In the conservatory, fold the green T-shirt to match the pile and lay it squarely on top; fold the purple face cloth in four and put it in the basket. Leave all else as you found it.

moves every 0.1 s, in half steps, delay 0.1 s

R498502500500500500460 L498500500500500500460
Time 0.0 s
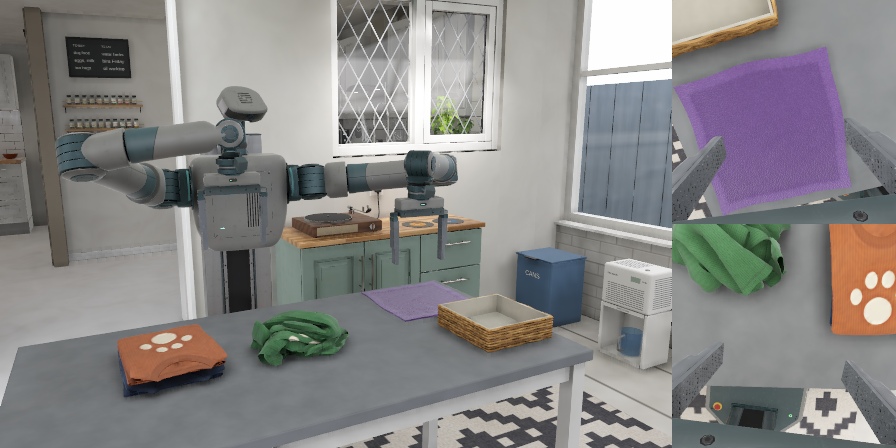C511 R438572568500600500405500469128e354518559 L556595611500600500405500469128e585540690

R500506498500498500460 L491502494500502500460
R504512491500496500460 L478506482500506500460
R510520481500490500460 L458510464500512500467
R516530470500486500460 L439514445500518500500
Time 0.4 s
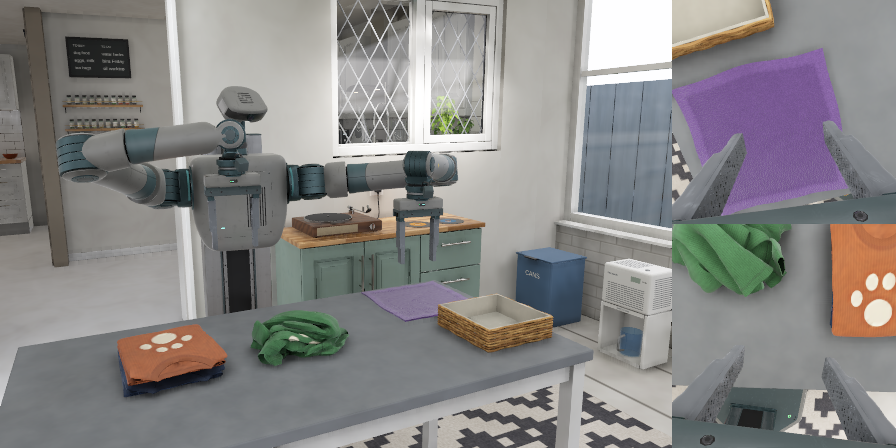C511 R439573567500600500405500468071e355518559 L555595609500600500404500471070e585540688

R520538461500482500485 L421518429500522500500
R523544454500480498500 L411522419500526500500
R526546451500478498500 L402524413500528500500e465488375
R526548449498476498500 L399522409498528500500
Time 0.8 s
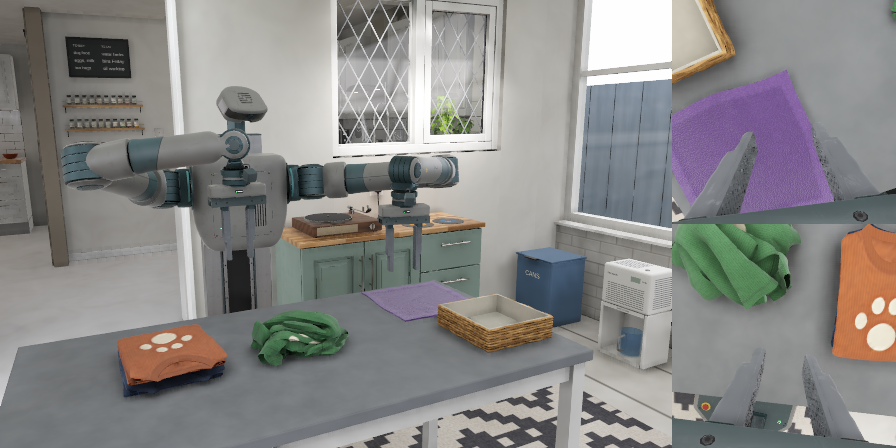C511 R442579560500600501409500458041e358523558 L542598597500600501401500483060e583540674

R528548449498476500500 L398522407498530498500
R528548449498476500500 L398524407498530500500
R528550449500476500500 L398524407498530500500
R528550449500476498500 L398524407498528500500
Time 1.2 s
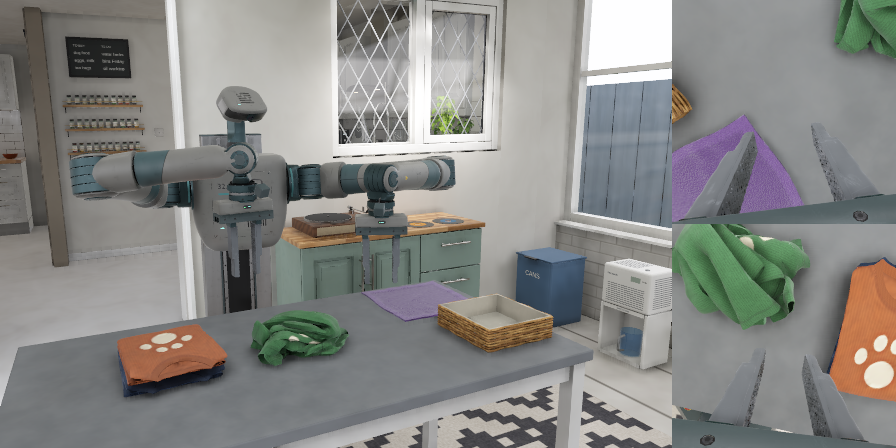C511 R448587552499600500416500446041e363529556 L526602582500600501400500500060e576539654

R526548451500478498500 L402522413498528500500e429498388
R525542454498480498500 L407522418500526500500
R521536463498482498500 L422518431498522500500
R516528470498486498500 L437514446498518500500
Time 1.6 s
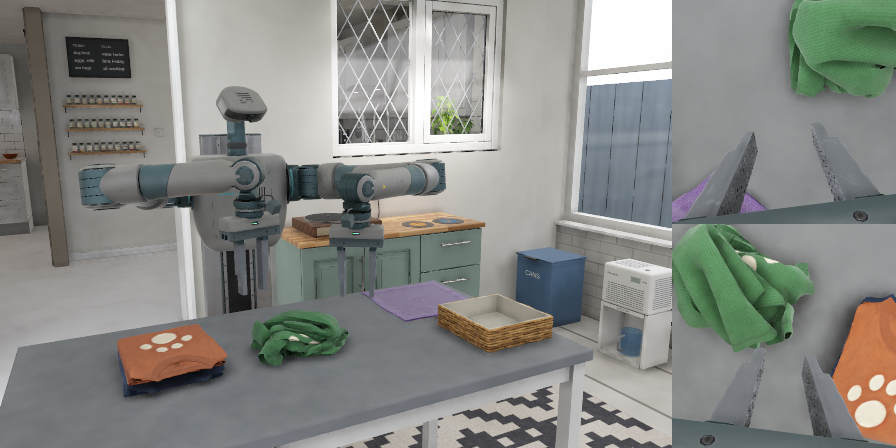C511 R452595544500600501423500436041e368534555 L510606567500600501401500516060e565540635

R510520481498490500500 L458510464498512500500
hold
hold
hold
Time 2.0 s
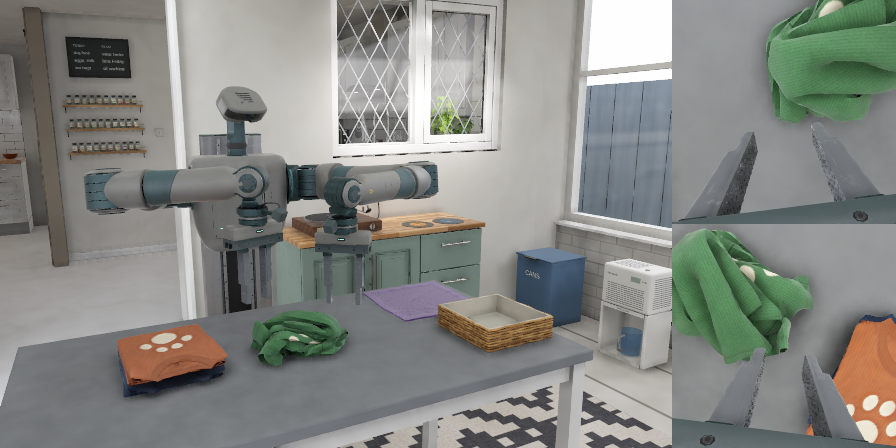C511 R454598540500600500427500432041e370537555 L504607561500600501403500522060e558541627

hold
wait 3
R497502503
hold
hold
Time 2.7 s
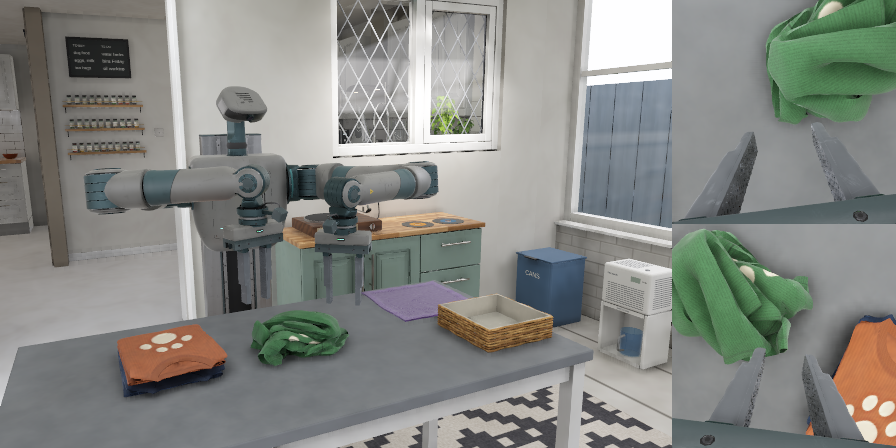C511 R454598540500600500427500432041e370537555 L504607561500600500403500522060e558541627

hold
R502522502500500498492 L496524499500500498496
R504544499 L493546495
R506562499e510524498 L492566493
R506566499 L492570491
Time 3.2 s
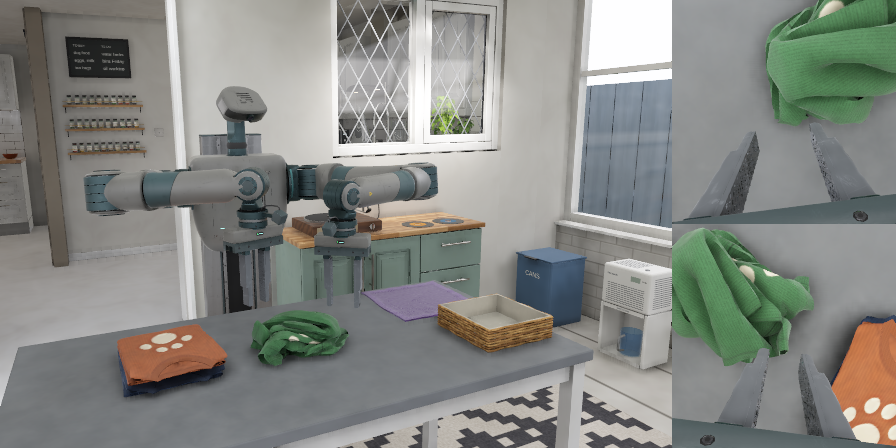C511 R454600540500600500427500432033e370539555 L503610561500600500403500522056e557542626

R508566498 L494570491
R506562499 L492566491
R504546499 L494548493e492518491
hold
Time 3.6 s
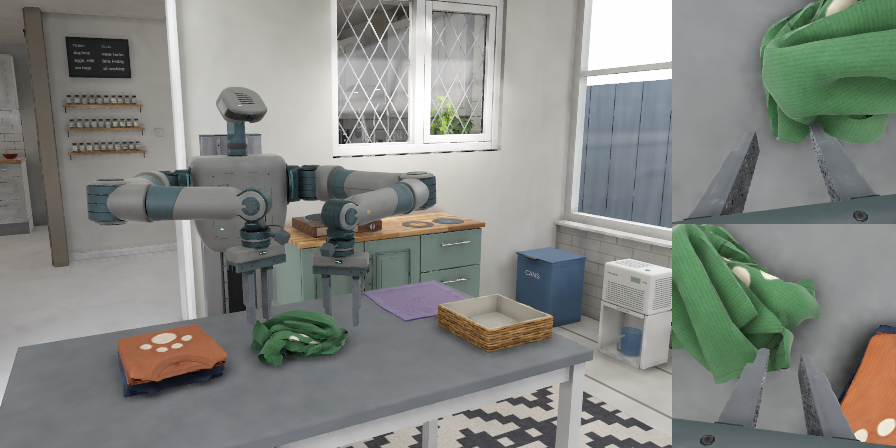C511 R456611540500600500427500432033e371543555 L503621559501600500403500522056e556549624

hold
hold
L498502502
hold
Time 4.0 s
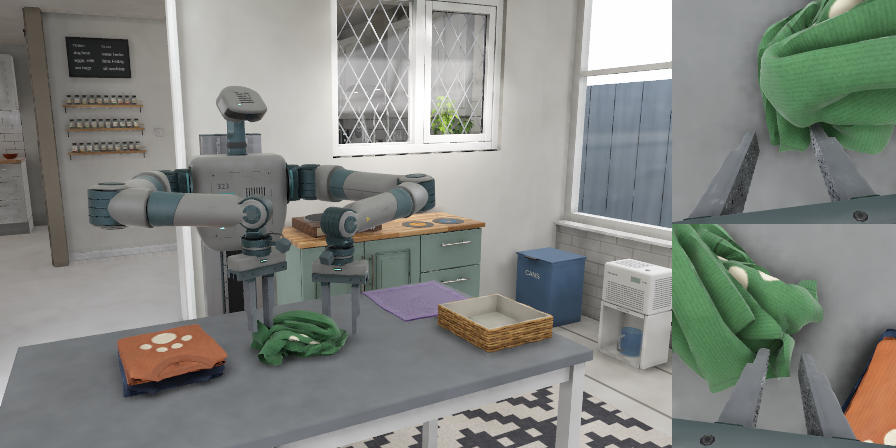C511 R456614540500600500427500432033e372545554 L502624558500600500403500522056e556550624

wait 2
L498502502
L498506502
L498510502
L500514500
L500514500
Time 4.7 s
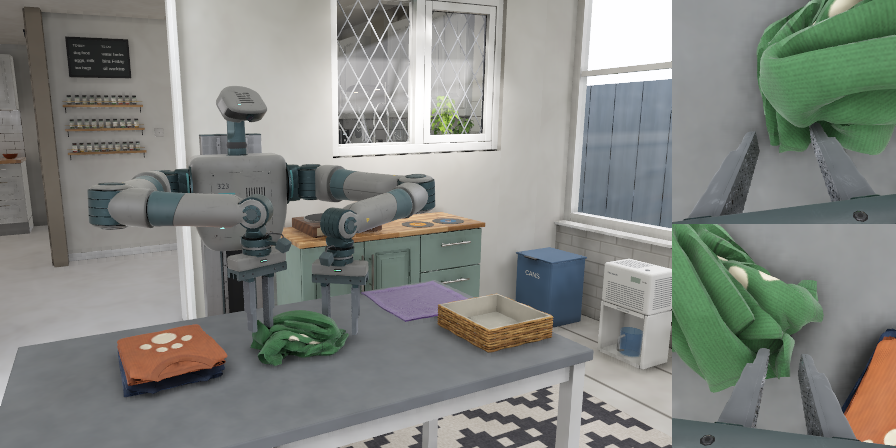C511 R456614540500600500427500432033e372545554 L502625558501600500403500522056e556550624

L500514500
L498514502
L498500502
hold
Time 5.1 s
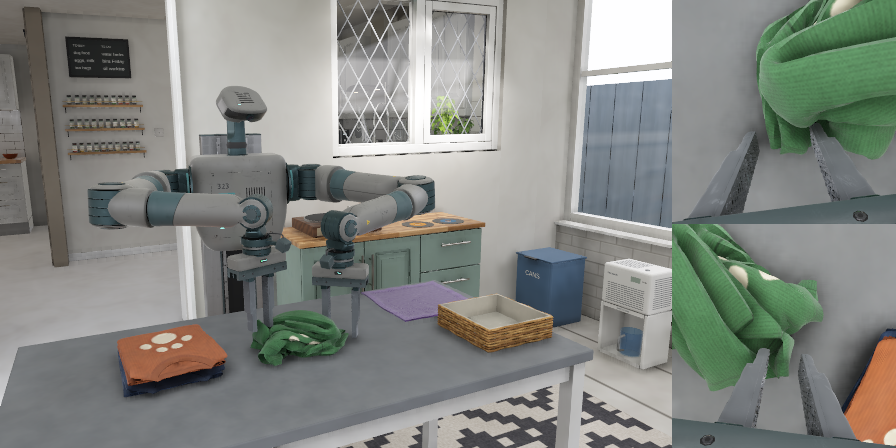C511 R456614540500600500427500432033e372545554 L502627558500600500403500523056e556551624

hold
hold
hold
hold
hold
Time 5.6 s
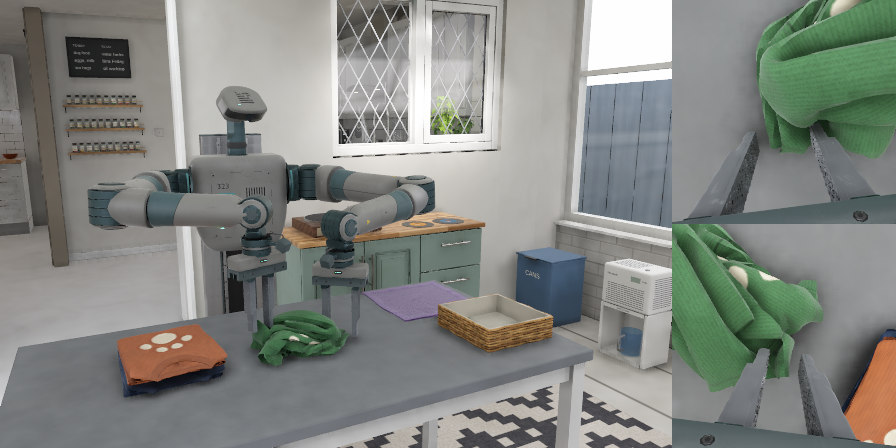C511 R456614540500600500427500432033e372545554 L502626558500600500403500522056e556551624

hold
L500504502
hold
L500504502500500500492
hold
L500504500500500500492
hold
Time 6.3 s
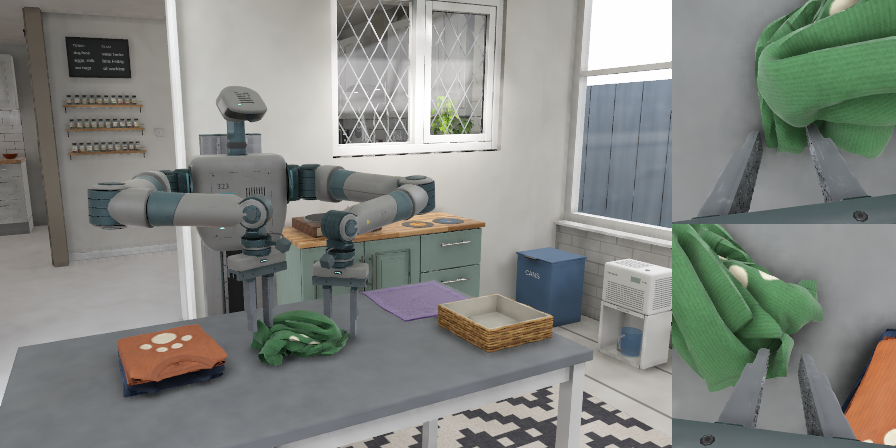C511 R456614540500600500427500432033e372545554 L502626558500600500403500523048e556551624

hold
L498504502
L498504502500500498490
L500504502500500498490
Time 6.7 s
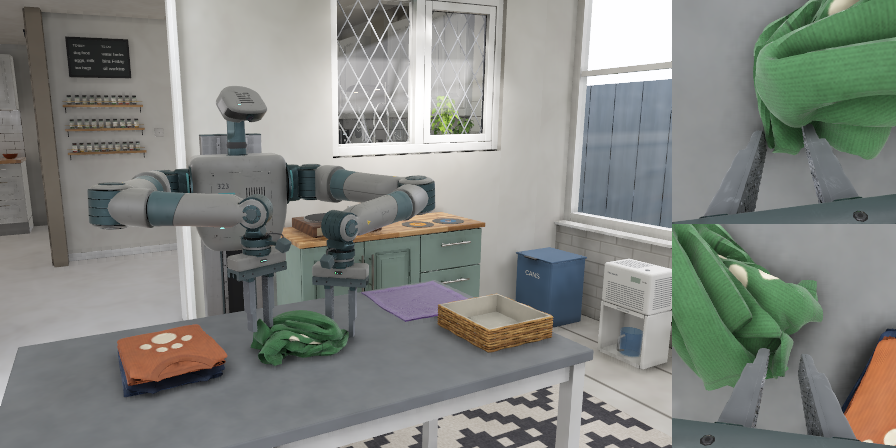C511 R456614540500600500427500432033e372545554 L502626558500600500403500523031e556551624

L500504502500500498490
L500504502500500498490
L500504502500500500493
hold
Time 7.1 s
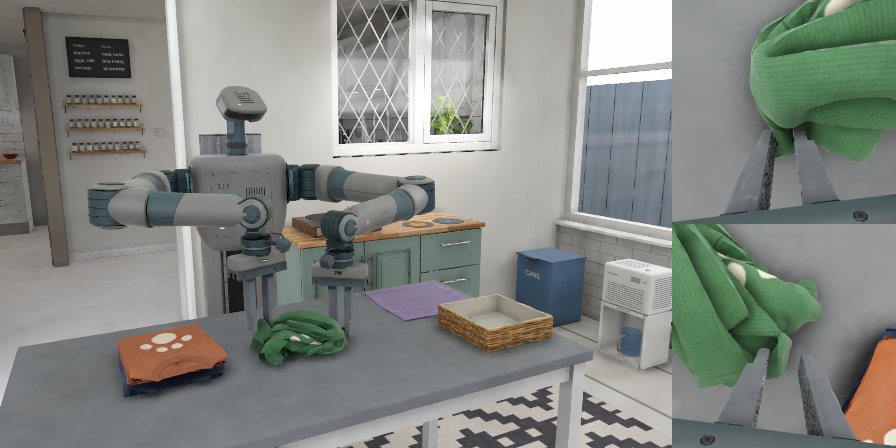C511 R456614540500600500427500432033e372545554 L502627558500600500403500523015e556551624

L500506502500500500493
L500506502500500498493
L500504502
L500504502
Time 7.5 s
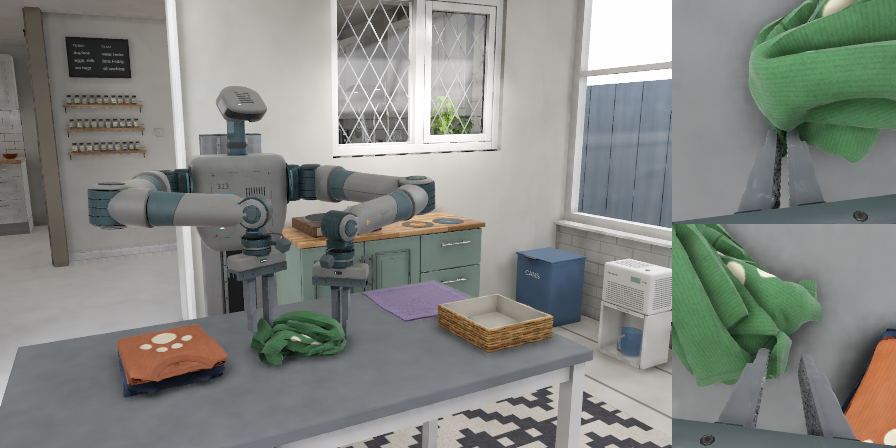C511 R456614540500600500427500432033e372545554 L502627558500600500403500523008e556551624

hold
L500506502
hold
L500504502
hold
hold
L500506502
hold
L500504502
hold
hold
L500506502
hold
L500504502
hold
hold
L500506502
hold
hold
L500504502
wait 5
L500506502
hold
hold
L500504502
hold
hold
hold
L500506502
hold
L500504502
hold
hold
L500506502
hold
hold
L500504502
hold
hold
hold
hold
L500506502
hold
L500504502
hold
hold
L500506502
hold
hold
hold
hold
R498502502500500500489
hold
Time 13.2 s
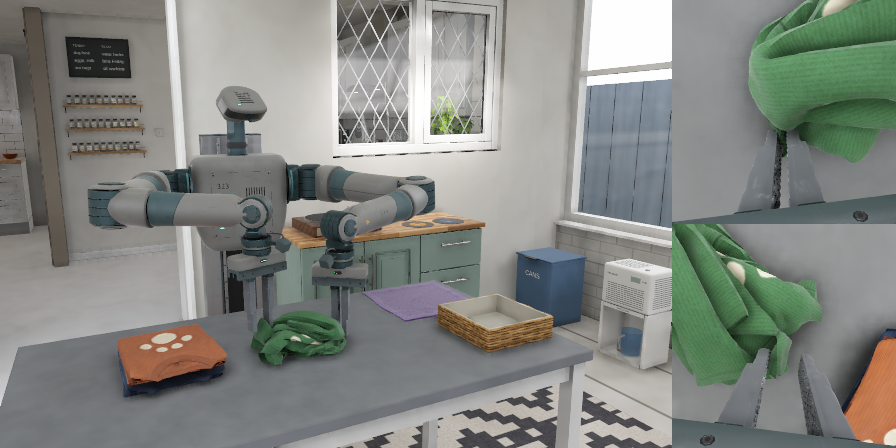C511 R456614540500600500427500432033e372545554 L502627558500600499403501523008e556551624

hold
hold
R500500500500500500489
hold
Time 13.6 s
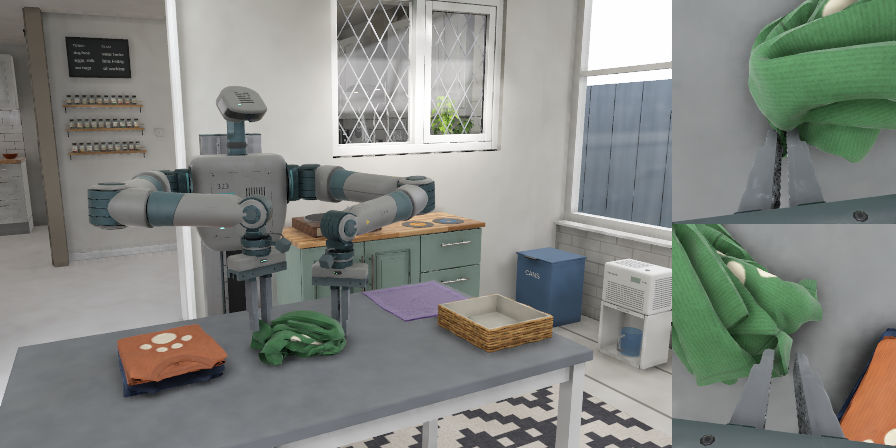C511 R456614540500600500427500432011e372545554 L502627558500600499403501523008e556551624

R500500500500500500495
R498500502500500500495
R498502502
hold
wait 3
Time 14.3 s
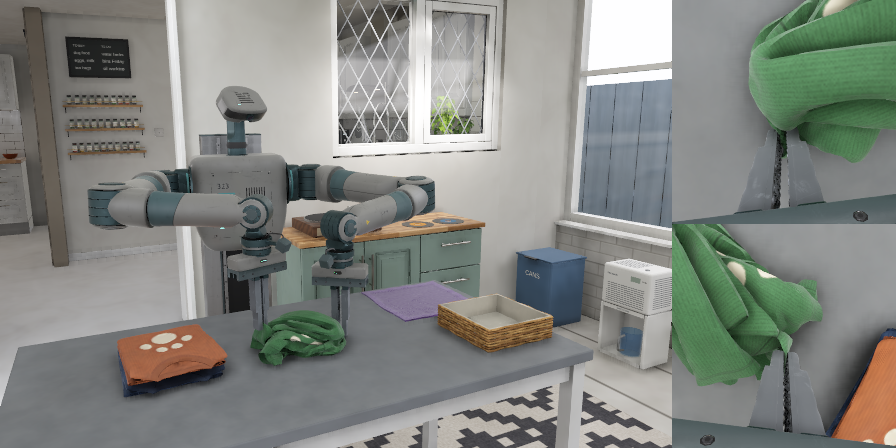C511 R456614540500600500427500432003e372545554 L502627558500600499403501523008e556551624

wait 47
R498488500 L503490503
R496476501 L505474503
R492456502 L509450504
R491440504 L509428506
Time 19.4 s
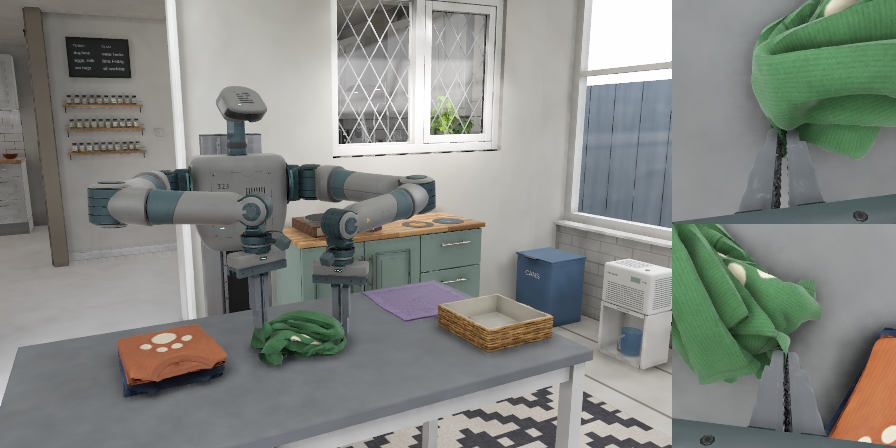C511 R456612540500600500427500432003e372544554 L503624558501600500403501523007e556551624

R487426505 L514408509500498500500
R487416505 L517396511
R484410503 L519390510500500502500e507440513
R484410503498496498500 L519390510498502502500e508436517
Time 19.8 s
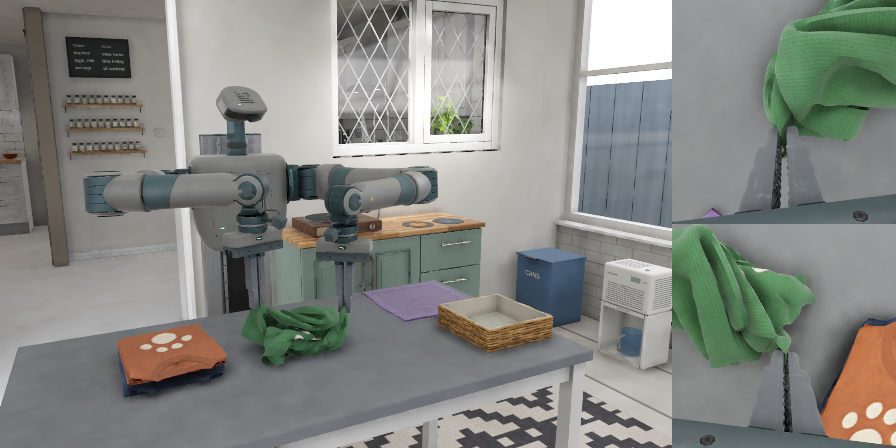C511 R454600540501600500427500432003e370538555 L505609560500600499402500522007e558544626

R484408501494492493500 L518390508493506504500
R484406501491488488500 L520390508487508505500
R484406499489486486500 L520390508483510506500
R484404499488484484500 L520390508483510506500
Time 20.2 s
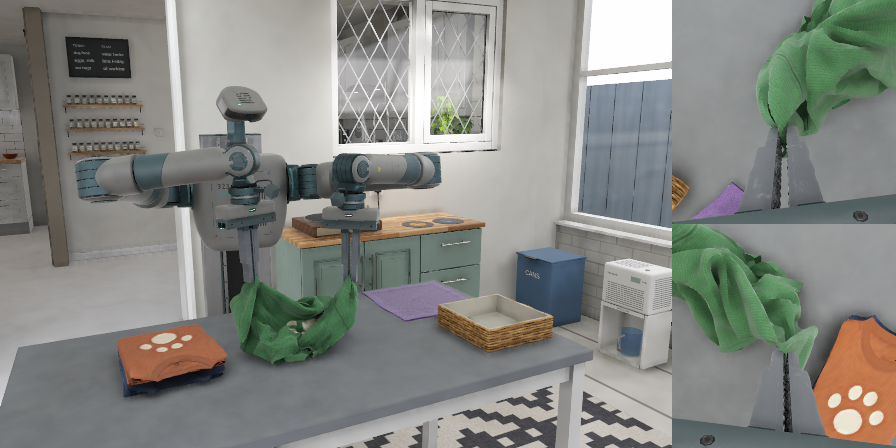C511 R452584540505600497430501429003e366530556 L508591561498600495403499525007e561535631

R484406499488484484500 L520390508481510506500
R484404499488484482500 L522390508481512506500e519456541
R482404500488484484500 L522390510481512508500e519458543
R480402500486484484500 L522390510481512508500e517460541
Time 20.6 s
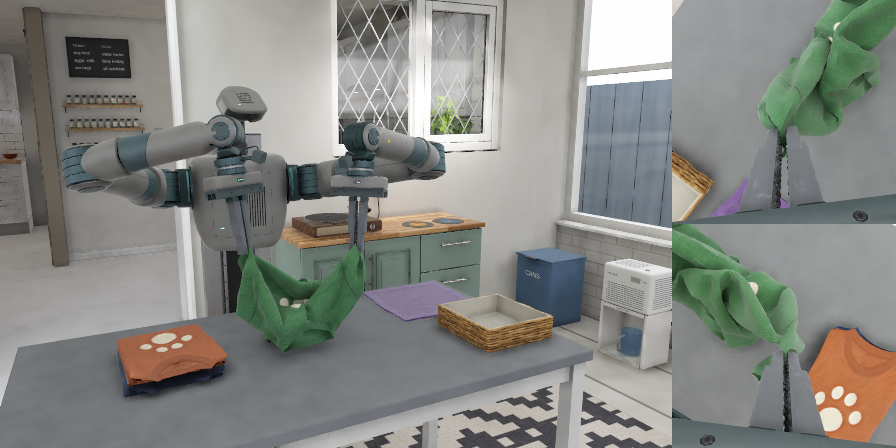C511 R449568539515598491437502422003e358524557 L512573562494599484405499532007e565528638

R480402500488484484500 L525390511481510508500e515464540
R480402500488484484500e459460517 L525390511481510506500e512466536
R478402501488484484500 L525390511481510506500e509466535
R476402501486484484500 L525392511481512506500e509468533
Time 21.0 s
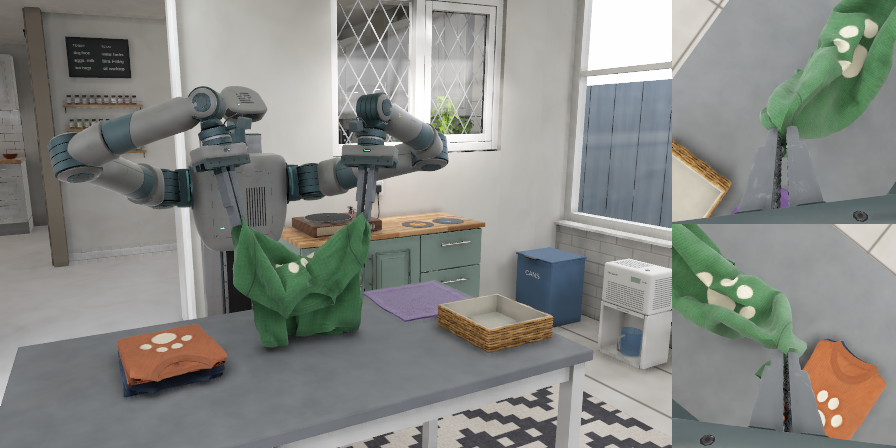C511 R446552539525596486445502417003e351518560 L516554563488596474407499538007e568522646

R476408501488486484500 L525398511483512506500
R478414501489488486500 L523408511483510506500
R482430500491490488500 L519424510487508505500
R486446501494492491500 L514442507489506504500
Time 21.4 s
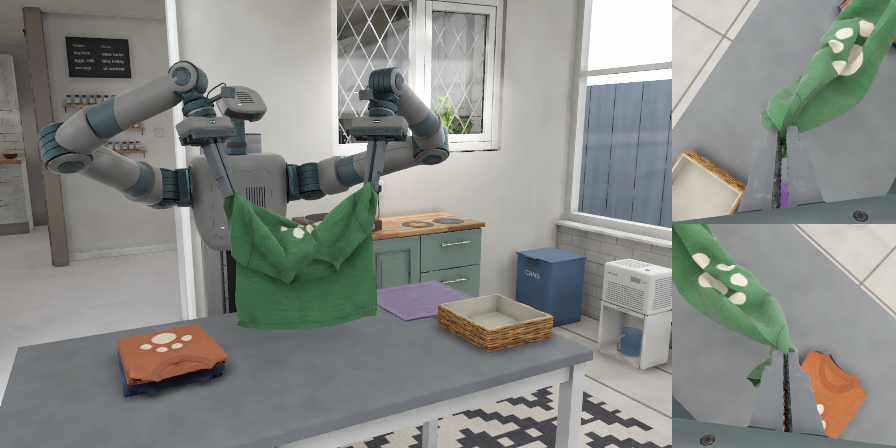C511 R442537539534592482452500412003e344513563 L521538565483592466410499543007e570518651

R490468502497494495500 L507466505
R494486501
hold
L498500502
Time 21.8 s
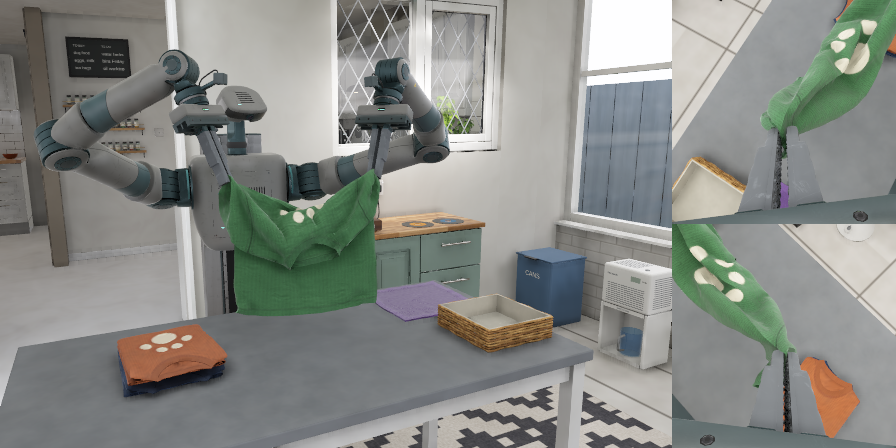C511 R441531539538591481455500411003e342511564 L522532565481591463411499545007e570516653

hold
hold
hold
hold
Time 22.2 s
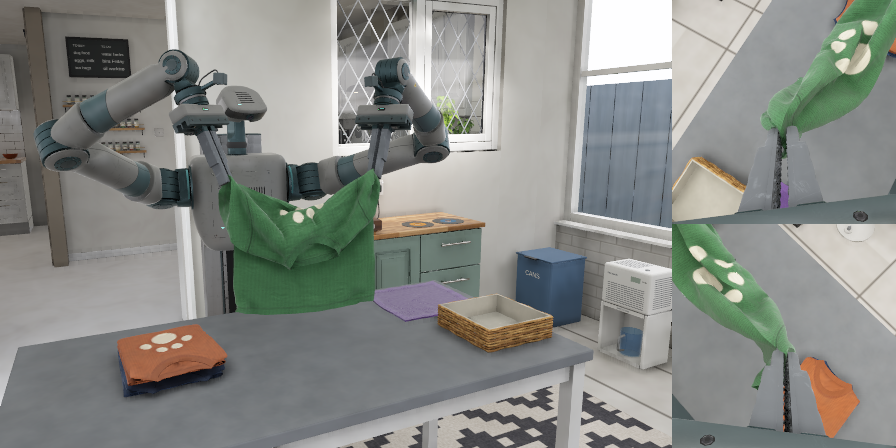C511 R441531539538591481455500411003e342511564 L522532565481591463411499545007e570516654

R498502502
hold
hold
hold
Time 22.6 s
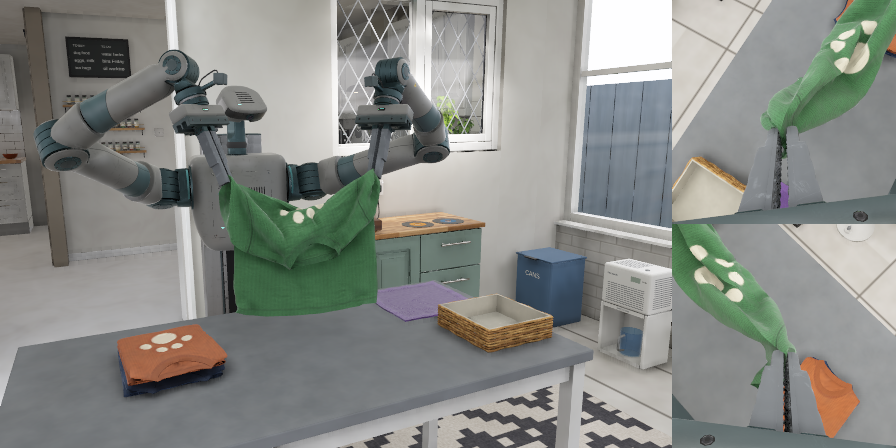C511 R441531539538591481455500411003e342511564 L522532565481591463411499545007e570516654

hold
hold
hold
hold
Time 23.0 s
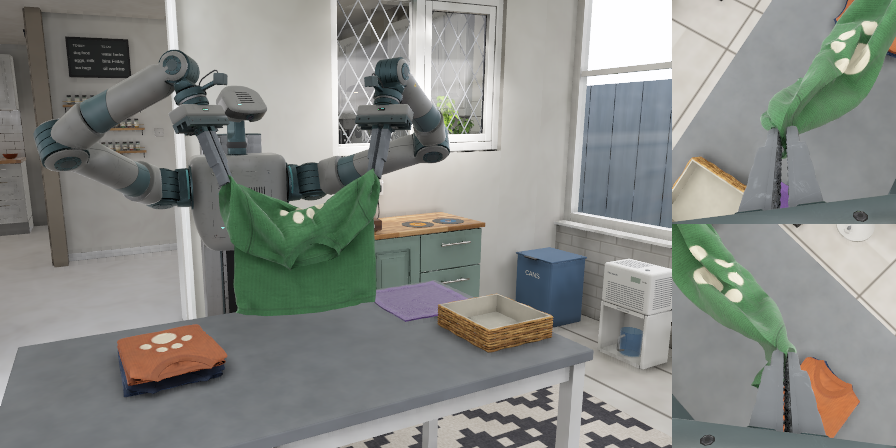C511 R441531539538591481455500411003e342511564 L522532565481591463411499545007e570516654

hold
hold
hold
hold
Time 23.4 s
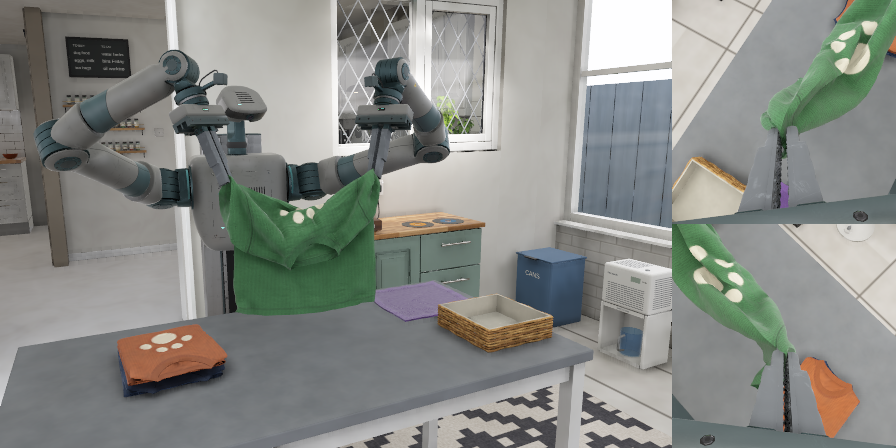C511 R441531539538591481455500411003e342511564 L522532565481591463411499545007e570516654

hold
hold
hold
hold
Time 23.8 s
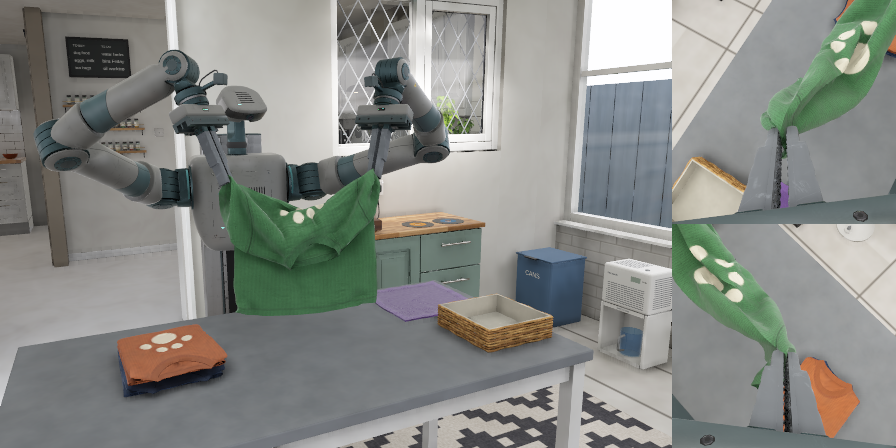C511 R441531539538591481455500411003e342511564 L522532565481591463411499545007e570516654

hold
hold
hold
hold
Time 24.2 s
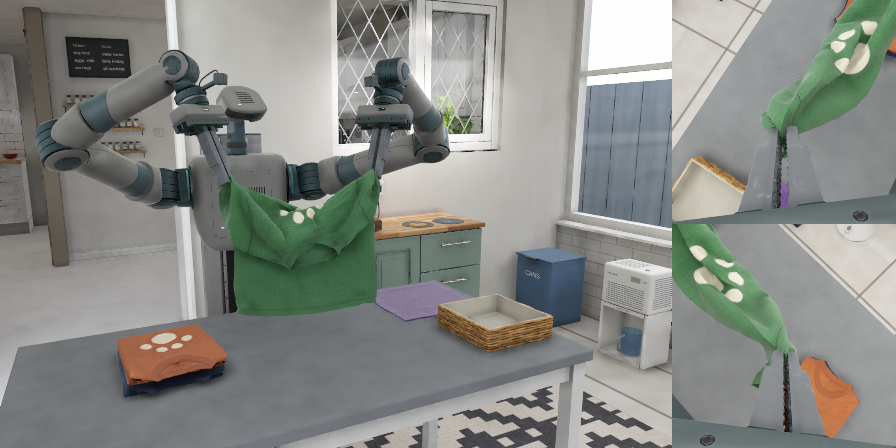C511 R441531539538591481455500411003e342511564 L522532565481591463411499545007e570516654

hold
hold
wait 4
R506500491498502498500 L507500496
R515500476497504497500 L518500488498498500500
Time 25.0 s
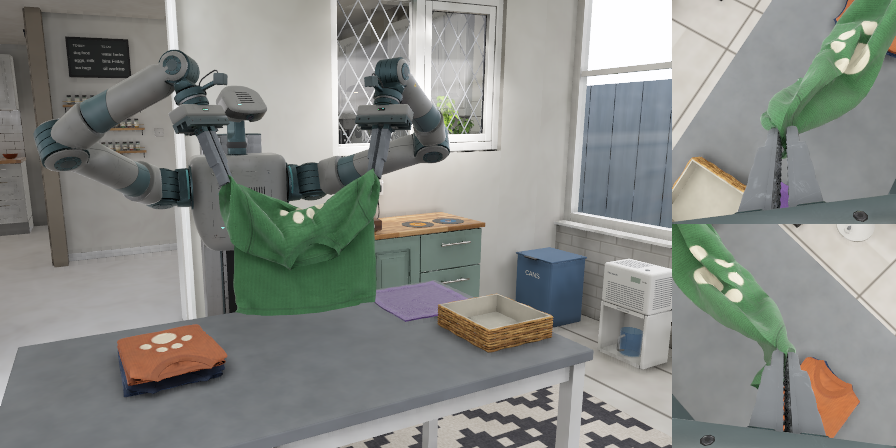C511 R441531539538591481455500411003e342511564 L522532565481591463411499545007e570516654

R527502455497508497500 L532500477494498501500
R538504439497510495500 L544502466492496502500
R548504426494512493500 L552504458490496502500
R550506420494514491500 L557506453491496504500
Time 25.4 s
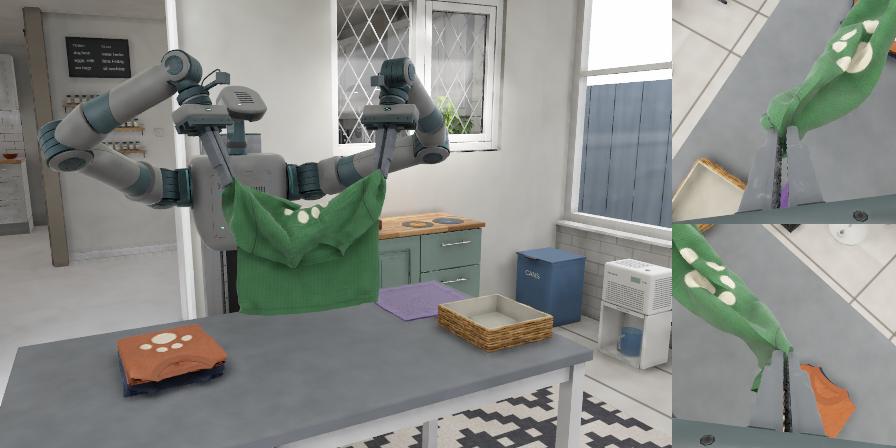C511 R445531533538590479452500413003e346511563 L526531562480590461410500544007e571517653

R552506417492514491500 L557506451491496504500e496504489
R550508416492514491500 L557506449491494504500
R548510418492514491500e554498497 L554508448490494502500
R544510421492516491500e554500497 L550508448490494502500
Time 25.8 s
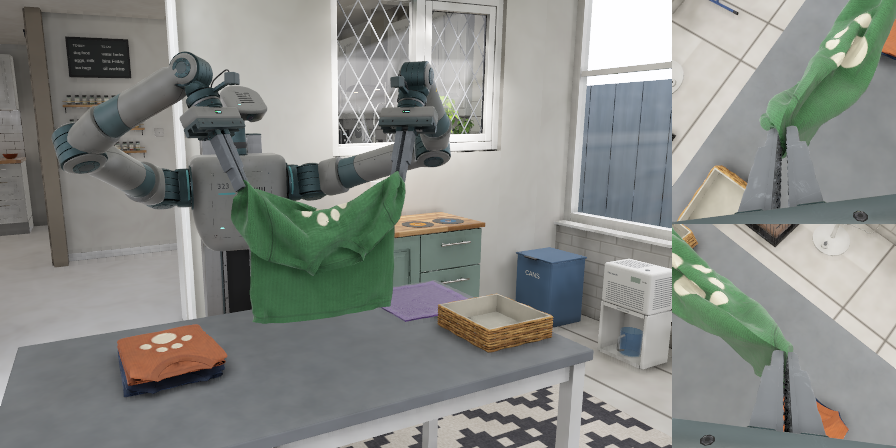C511 R454532519540587473445500416003e354513561 L536533554479587456409499542007e571520653

R541512422492516491500 L546510447490494502500
R539514426492516491500 L542512446488494503500
R538516427492516490500 L539514443488494503500
R536518429494514491500 L535516442491496504500
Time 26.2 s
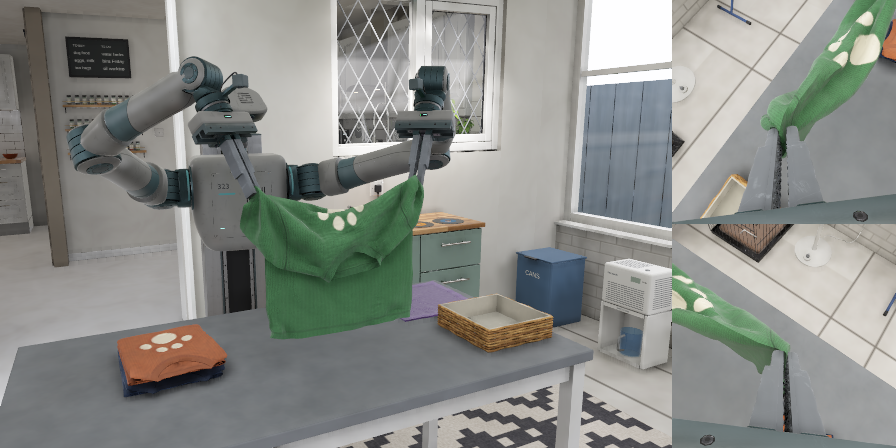C511 R462534506542585467438500421003e363514560 L545534545479585451408500539007e570522650

R534528429494510493500 L534528440
R532542430 L533540436496498501500
R531560434 L531558434
R526570439 L528572439
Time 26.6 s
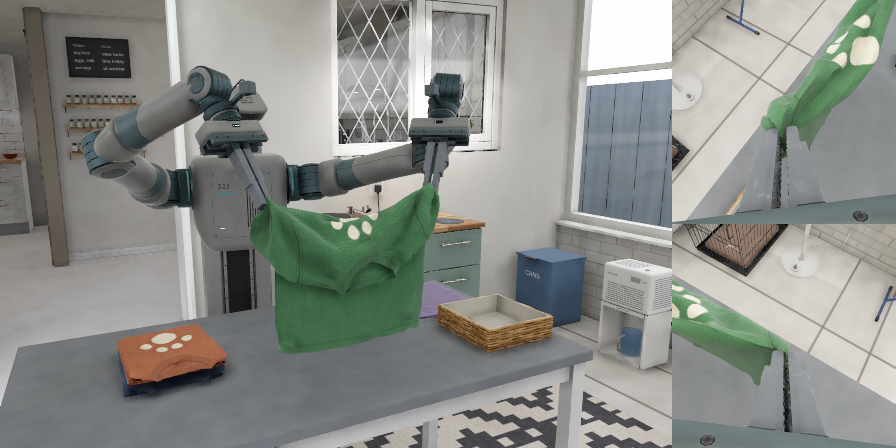C511 R468538494543582462433500425003e371516559 L551538534478582448408500538007e568524645

R519576455500500500500 L519576455500500498500e485524466
R509578476502500502500 L511576477502500498500
R496574501503500505500 L498574500505500497500
R488574519506500509500 L490572519509498494500
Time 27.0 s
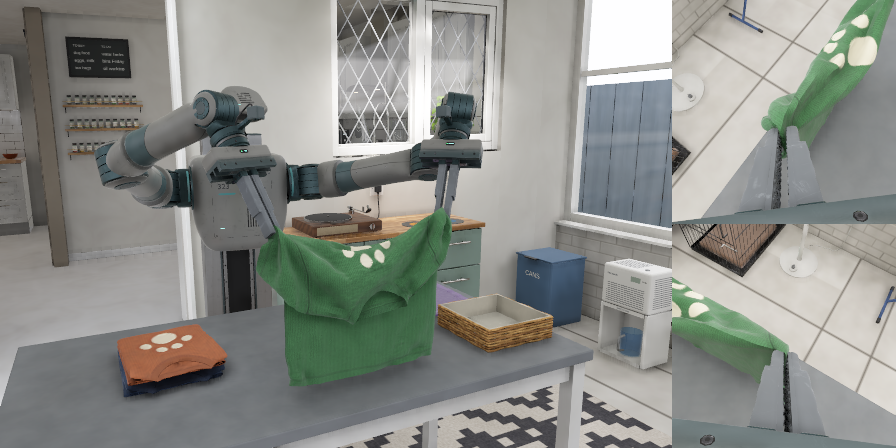C511 R472550485542582462433500425003e377523558 L555550526478583448407500538007e566529640

R479572535508500510500 L481574535513498493500
R475574546508502510500 L477574548513500493500
R469574558510502510500 L471574557513500495500
R467576566510500510500 L467574566513500495500e520518528
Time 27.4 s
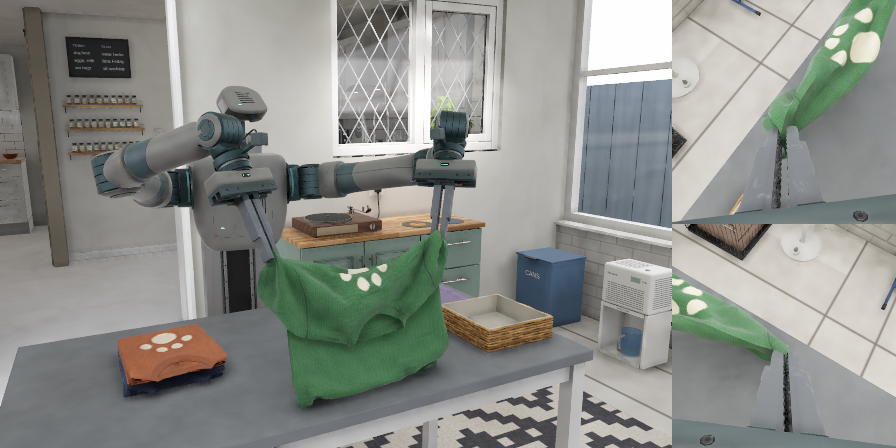C511 R470562489538586465433500426003e375528557 L553562530482586453407501537007e569534642

R462574571510500510500 L464572571513500495500
R461572576510500510500 L461572576515500495500
R461572576510500510500 L459570576515500495500
R461572578511500512500 L459572578515500495500
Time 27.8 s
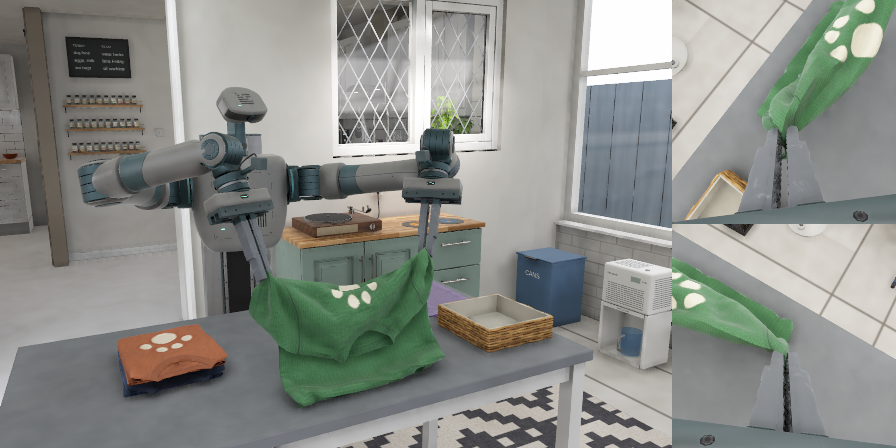C511 R465574500533590470433499426003e367533556 L548574540484590459407501537007e573538649

R463572575511498512500 L461572576513502495500
R462570573511498512500 L462570573513502495500
R464570569513498512500 L466566569515502495500
R465568567513496512500 L465566567517500494500e506510511
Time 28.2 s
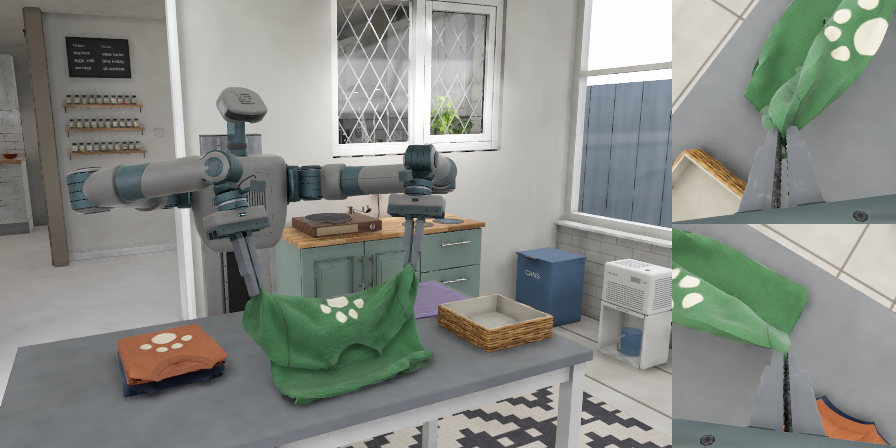C511 R459586512527593475433499426003e360537555 L542586553487593466407501537007e577542655

R467566566513494514500 L465566567517500494500e503506505
R465566567513494514500 L465566567517500494500
R464566569511494514500 L466566569517500494500
R466564569511494514500 L466562569517500494500
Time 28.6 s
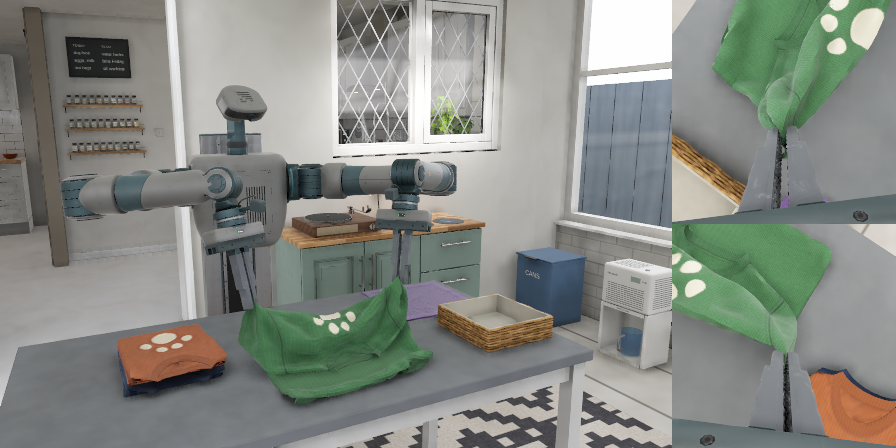C511 R454597523520596482435499424003e357541555 L537597564491596475407501537007e578544658

R466562571511494514500 L464560569517500494500
R464560571513494514500 L464560571517500494500
R464558571513494514500 L464558573517500492500
R462556571511494514500 L464556573517500492500
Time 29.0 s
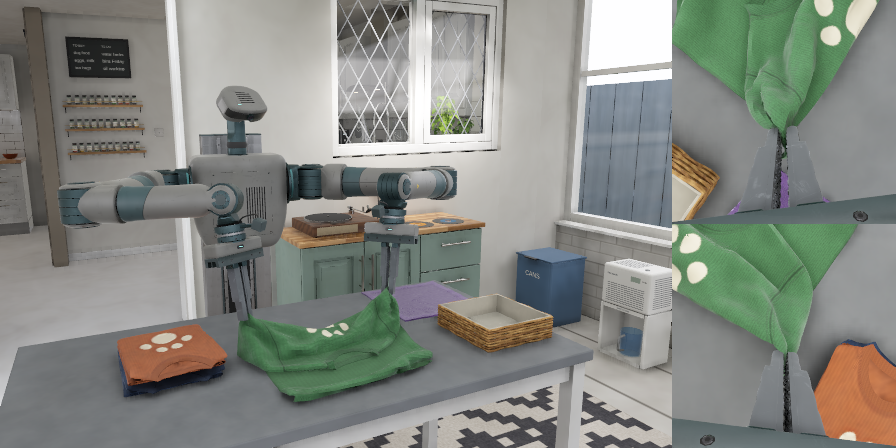C511 R448607534513598488438499422003e355545555 L531607575494598484407500537007e578547659

R461554574511492514500 L462552573517500494500e501510496
R461548576509490512500 L463550575515500495500e499508496
R464544573509488512500 L464544573513500495500e500506500
R466538569508488510500 L468536568511500496500
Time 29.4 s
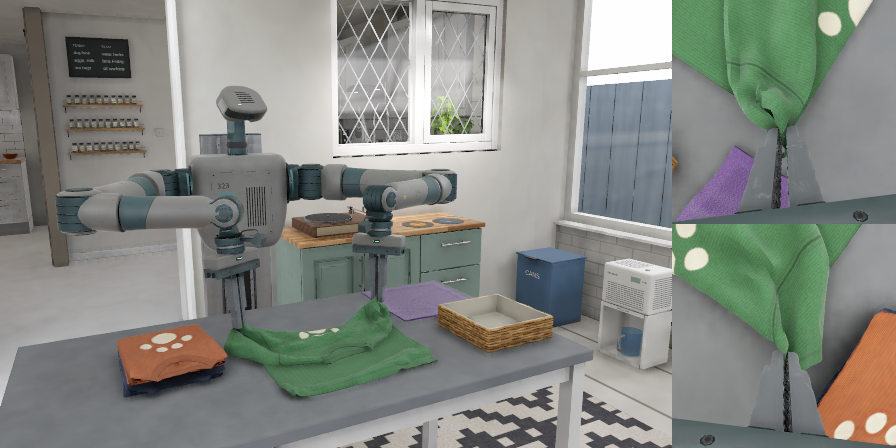C511 R442616546506600495441499419003e353549555 L525616587498600493407500537007e578549659

R473530557508490509500 L471528555509500496500
R479522543506492507500 L479522543508500498500
R485514526 L485514528506502499500
hold
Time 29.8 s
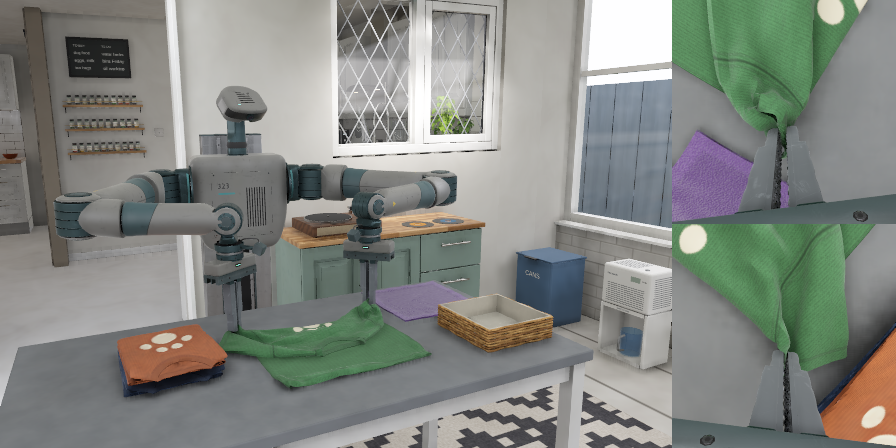C511 R438621556501600499446500416003e352551555 L521621596500600498407501537007e579551659

hold
L497502503502500500500
hold
hold
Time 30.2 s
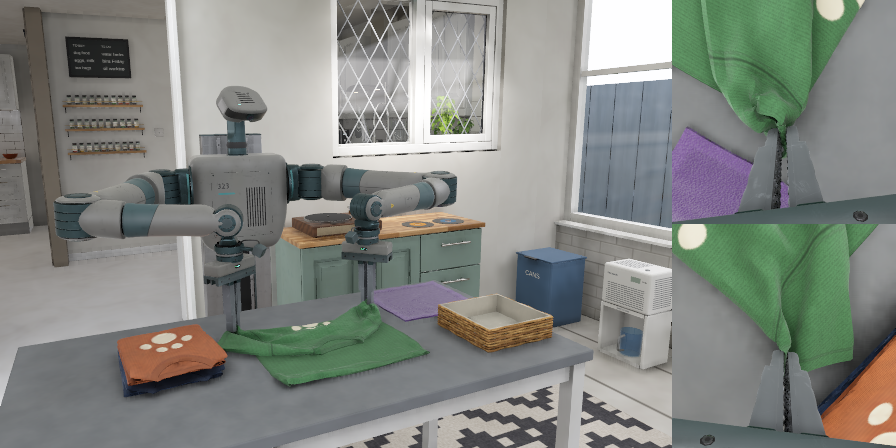C511 R437622557500600499447500415003e352552555 L520622598500600500407500538007e579551659

hold
R498504502500500500532 L498502502500500500538
R498506502 L500504502
R496508501 L500506502
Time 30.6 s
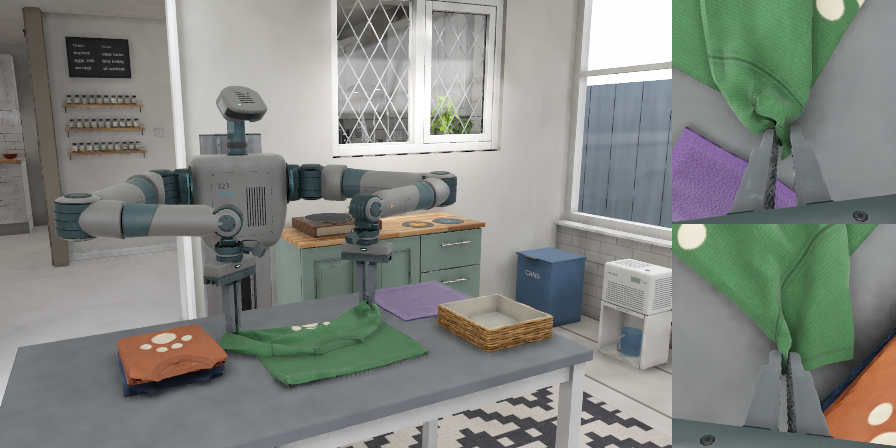C511 R437622557500600500447500415023e352552555 L520622598500600500407500538030e578551659

R496508501 L502508502
R496508499 L502508502
R496506501e500494500
R496502501e500492500 L502502502
